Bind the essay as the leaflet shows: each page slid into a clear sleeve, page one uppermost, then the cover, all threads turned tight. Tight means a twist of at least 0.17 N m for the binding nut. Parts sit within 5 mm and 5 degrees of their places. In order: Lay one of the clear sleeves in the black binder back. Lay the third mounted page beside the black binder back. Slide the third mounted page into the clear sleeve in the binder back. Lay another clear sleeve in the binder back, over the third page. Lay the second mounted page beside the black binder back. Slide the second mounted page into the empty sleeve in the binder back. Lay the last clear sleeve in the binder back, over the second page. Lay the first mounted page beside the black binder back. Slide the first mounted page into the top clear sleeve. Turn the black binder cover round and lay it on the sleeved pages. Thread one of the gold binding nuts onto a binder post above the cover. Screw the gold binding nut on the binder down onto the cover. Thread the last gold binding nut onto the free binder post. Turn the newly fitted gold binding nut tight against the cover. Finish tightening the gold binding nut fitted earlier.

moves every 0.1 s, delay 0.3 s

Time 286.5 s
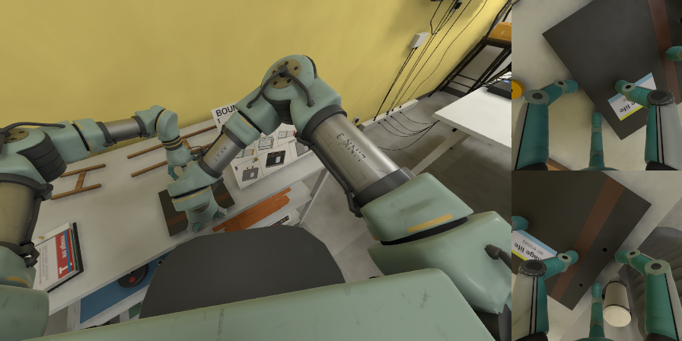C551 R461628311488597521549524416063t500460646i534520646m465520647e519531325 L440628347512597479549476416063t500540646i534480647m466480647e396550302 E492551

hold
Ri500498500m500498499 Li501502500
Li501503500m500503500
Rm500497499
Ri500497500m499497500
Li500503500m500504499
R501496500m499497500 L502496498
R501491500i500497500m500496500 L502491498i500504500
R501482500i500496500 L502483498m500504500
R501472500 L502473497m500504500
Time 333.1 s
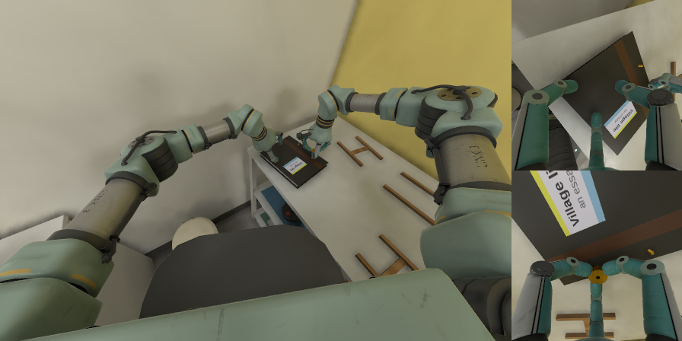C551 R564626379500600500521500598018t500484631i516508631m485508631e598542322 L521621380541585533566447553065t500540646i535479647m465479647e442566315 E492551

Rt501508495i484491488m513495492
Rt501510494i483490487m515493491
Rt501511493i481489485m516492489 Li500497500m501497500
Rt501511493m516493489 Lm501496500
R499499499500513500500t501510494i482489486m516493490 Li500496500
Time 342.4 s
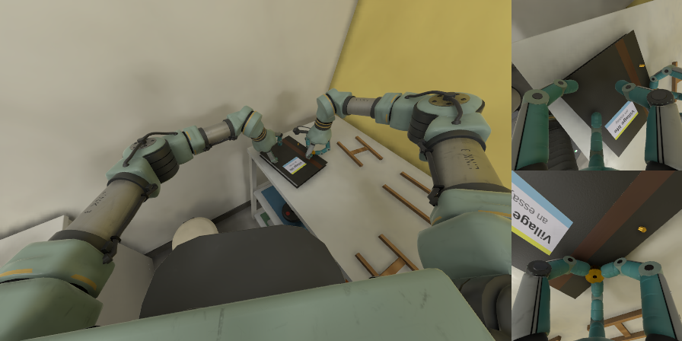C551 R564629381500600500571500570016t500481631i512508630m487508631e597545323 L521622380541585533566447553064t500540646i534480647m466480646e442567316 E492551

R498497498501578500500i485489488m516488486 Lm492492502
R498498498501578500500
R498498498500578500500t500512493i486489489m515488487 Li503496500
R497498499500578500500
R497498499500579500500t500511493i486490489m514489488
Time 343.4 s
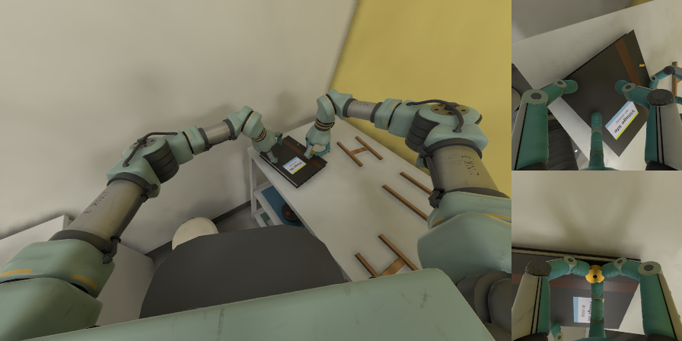C551 R564629380500600500516500401017t500481631i512508630m487508631e599550322 L521622381542585533566447553064t500540646i535480646m466480646e442567316 E492551

R498498501500578500500m513488489e495505503
R499498501500578499500 Li502497501
R499498501500579499500 Lm492492502
R499498501500579500500
R500498501501579500500
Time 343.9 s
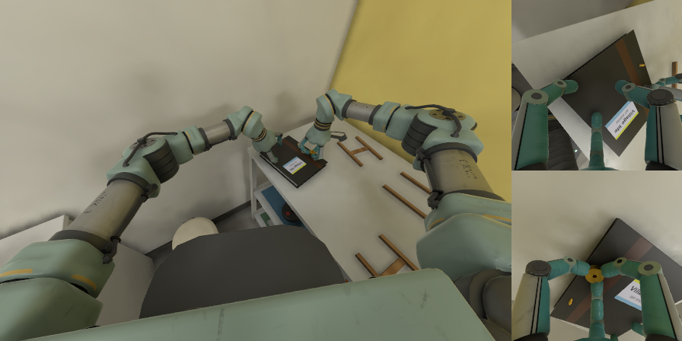C551 R563628381500600500420500441017t500481631i513507630m487508631e599553322 L521622381542585533566447553064t500540646i535480646m465480647e442567316 E492551

R500498500501578500500
R501498500500578500500
R501498500500578500500i488490490
R501498500500565500500 Li503496501
R500498499500542500500
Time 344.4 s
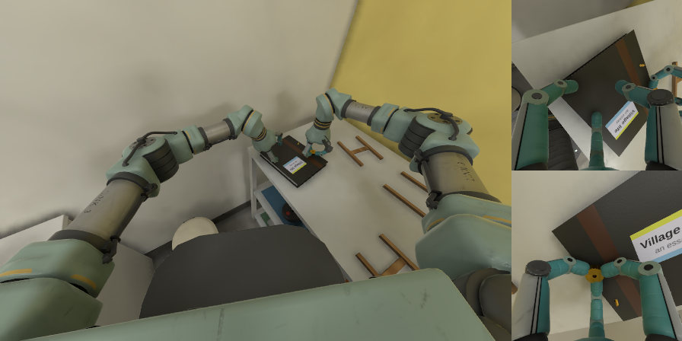C551 R563628381500600500410500545017t500480631i513507630m487507631e599555321 L521622380542585533566447553064t500540646i534480646m465480647e442567316 E492551

hold
Rt500508495i492493494m508491492
Li503497502
Rt500510494i491492493m510490491 Lm492492501
Rt500508495i492493494m509492493
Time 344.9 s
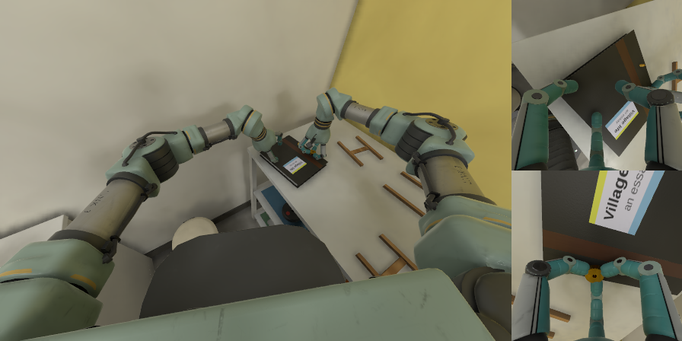C551 R564628382500600500460500591017t500480631i513507630m487507631e599558321 L521622380542585533566447553064t500540646i534480646m465480647e442567316 E492551

Rt500503498i497498498m503497498
Rt500499500i501500500m500501500
Rt500498500i502501500m498501500 Li504496501
Rt500497500i503501500m498501500
Rt500496500i503502500m497501500 Lm493492501
Rt500495501i507504501m492504500
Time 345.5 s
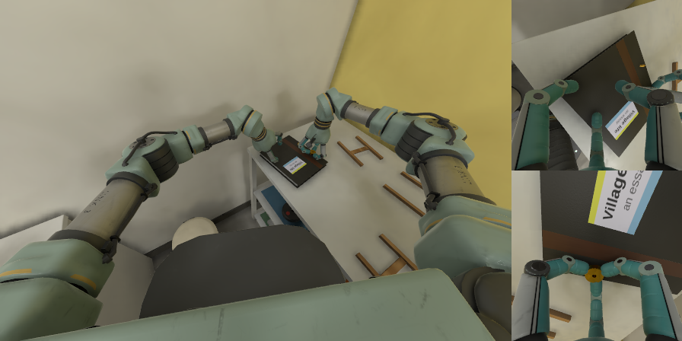C551 R564628382500600500460500592019t500479631i513508631m486508632e599558321 L521622380541585533566447553064t500540646i534480647m465480647e442567316 E492551

Rt500498501m493504500
Ri505503501m496503500
Li504496500m494492501
hold
R499498499
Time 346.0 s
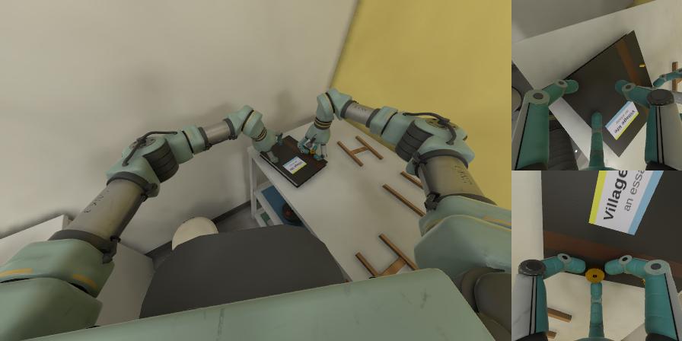C551 R564628382500600500460500592033t500473632i520511632m479511632e599558321 L521622381541585533566447553064t500540646i534480647m465480647e442567316 E492551

R499497499500496500500
R499496499500476500500
R499497498500452500500
R499498498500434500500 Lm494492502
R499499498500425500500
R499499498500423500500
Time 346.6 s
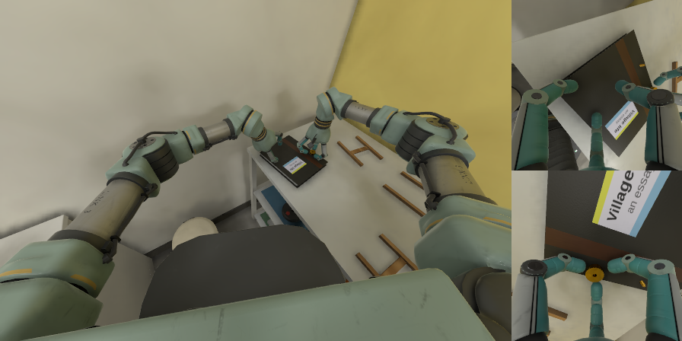C551 R564627382500600500449500586035t500474633i522513632m478513632e599558321 L521622380541585533566447553064t500540646i535480646m465480646e442567316 E492551

R499499498500422500500
R499498498500422500500
R499498498500422500500
R500498498500422500500 Li503497501
R500498498500422500500
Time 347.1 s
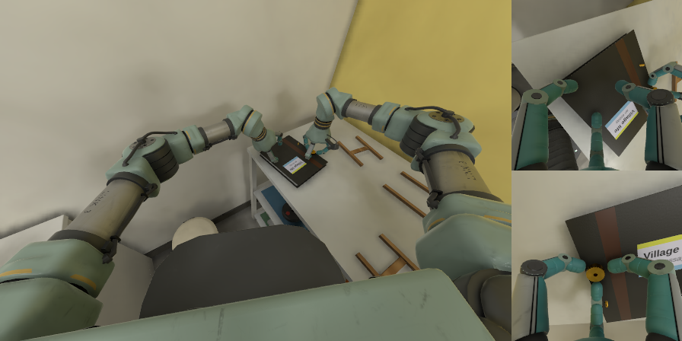C551 R563627381500600500400500499035t500474633i522513632m478513632e599554322 L521622380542585533566447553064t500540646i535480646m465480647e442567316 E492551

R501499498500422500500
R501499499500422500500
R501499499500422500500
R500499499500422499500
R500498499500422500500 Li502496502
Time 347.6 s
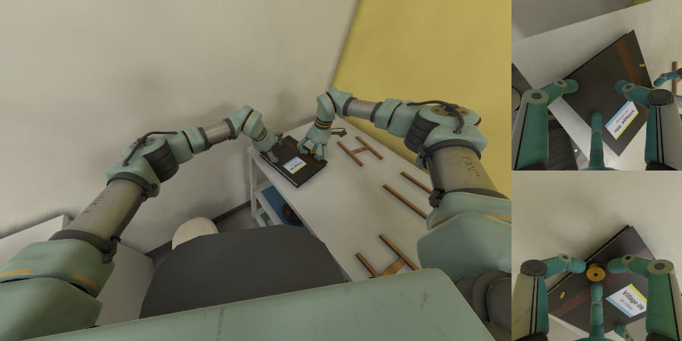C551 R564627381500600500455500411035t500474633i522513632m478513632e599551322 L521622380542585533566447553064t500540646i535480646m465480647e442567316 E492551

R500499500500421500500
R501498500500422500500
R501499501500422500500
R500498500500422500500 Lm495493501
R500499500500422500500
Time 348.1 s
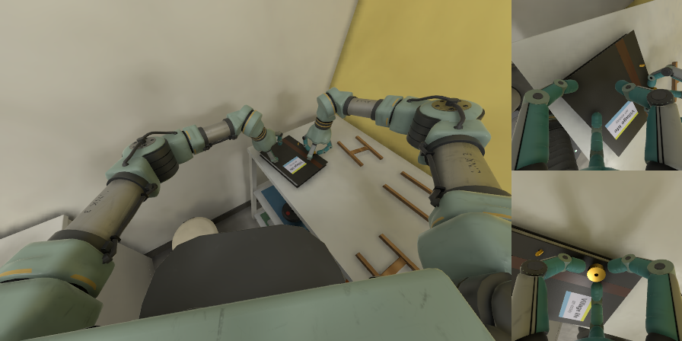C551 R564628381500600500559500419035t500474633i522513632m478513632e599548322 L521622381541585533566447553064t500540646i534480647m465480647e442567316 E492551

R499499500500421500500 Li503496500
R499499500500422500500
R499498500500422500500
R499498500500422500500
R498498500500421500500
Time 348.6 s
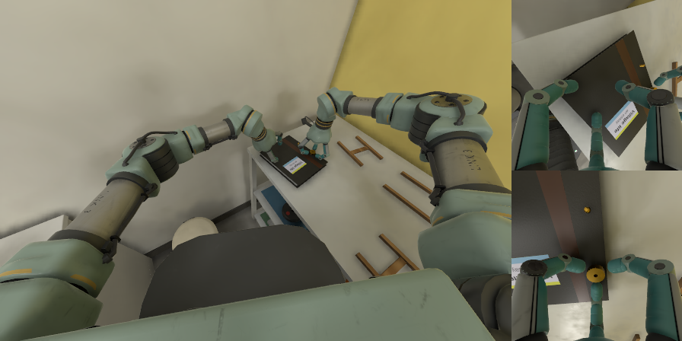C551 R564627381500600500599500516035t500474633i522513632m478513632e598546323 L521622381541585533566447553064t500540646i535480647m465480647e442567316 E492551

R498499500500425499500
R498499500500446500500
R499499499500470500500 Lm495493501
hold
Li502497501
